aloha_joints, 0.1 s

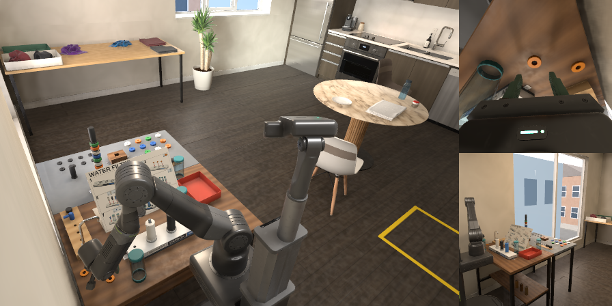R joints -75 55 96 -31 39 -48, 305 417 57, 29 -17 -94, 51 86 0, 56. Torso joints 479. Base. Camera -510 481 1141, 66 -50 -56, -55 -83 8
[-1.310, 0.955, 1.673, -0.547, 0.686, -0.834, 0.51, 0.479, 0.000, 0.000, 0.000]

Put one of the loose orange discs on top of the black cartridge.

[-1.310, 0.973, 1.674, -0.559, 0.671, -0.819, 0.51, 0.479, 0.000, 0.000, 0.000]
